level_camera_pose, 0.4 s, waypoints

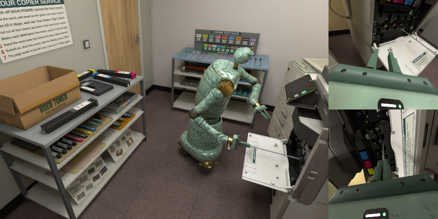R 646 1031 1213, 91 2 -40, -1 100 1, 3. L 897 954 1493, 42 35 -84, -90 0 -45, 28. Base. Camera 1629, 0 50 86, 100 0 0
R661758553591502460499600501003 L724738623542535416410500455028 B500500500

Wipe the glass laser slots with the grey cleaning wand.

R665757570591500460500600501000
